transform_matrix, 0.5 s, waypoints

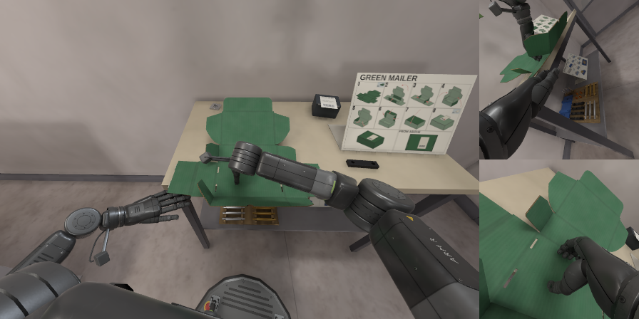R 459 121 897, 0 7 -100, 98 20 1, 63, tips 14 9 124, 21 89 125, 4 86 124, -12 90 122, -27 92 108. L 278 337 812, 34 -16 -93, -57 75 -34, 30, tips 55 -104 75, 27 -143 97, 5 -154 102, -18 -145 97, -40 -122 86. Base. Head 13 45. Camera 88 21 1384, 66 16 -73, 23 -97 -1
right matrix: -0.199 0.980 -0.004 0.459 0.978 0.199 0.068 0.121 0.067 0.009 -0.998 0.897; gripper: 0.063; thumb: 0.014 0.009 0.124; index: 0.021 0.089 0.125; middle: 0.004 0.086 0.124; ring: -0.012 0.090 0.122; little: -0.027 0.092 0.108
left matrix: -0.748 -0.572 0.337 0.278 -0.645 0.747 -0.161 0.337 -0.160 -0.338 -0.928 0.812; gripper: 0.030; thumb: 0.055 -0.104 0.075; index: 0.027 -0.143 0.097; middle: 0.005 -0.154 0.102; ring: -0.018 -0.145 0.097; little: -0.040 -0.122 0.086
base: 0.000 0.000 0.000
head: 0.229 0.782

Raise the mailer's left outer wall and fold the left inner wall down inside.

right matrix: -0.198 0.980 -0.012 0.457 0.978 0.198 0.065 0.120 0.066 0.001 -0.998 0.889; gripper: 0.068; thumb: 0.015 0.006 0.124; index: 0.021 0.088 0.125; middle: 0.004 0.089 0.125; little: -0.028 0.092 0.108
left matrix: -0.846 -0.435 0.309 0.327 -0.509 0.831 -0.223 0.340 -0.159 -0.346 -0.925 0.882; gripper: 0.029; index: 0.026 -0.143 0.097; middle: 0.004 -0.152 0.104; ring: -0.018 -0.144 0.098; little: -0.040 -0.123 0.085
